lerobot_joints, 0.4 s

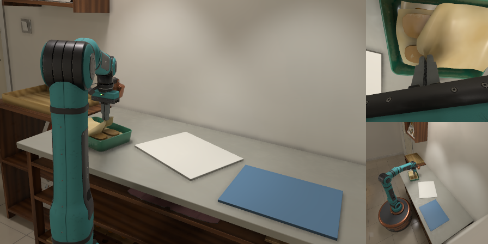R joints -26 -1 107 0 75 23, 575 256 110, 0 0 -100, -7 100 0, 3. Camera -574 -574 600, 87 35 -33, 40 -92 7
{"j1.pos": -26.4, "j2.pos": -1.5, "j3.pos": 106.6, "j4.pos": 0.2, "j5.pos": 74.6, "j6.pos": 22.6, "grip.pos": 2}

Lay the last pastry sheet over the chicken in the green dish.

{"j1.pos": -21.4, "j2.pos": -2.8, "j3.pos": 112.8, "j4.pos": -0.1, "j5.pos": 69.7, "j6.pos": 17.6, "grip.pos": 0}
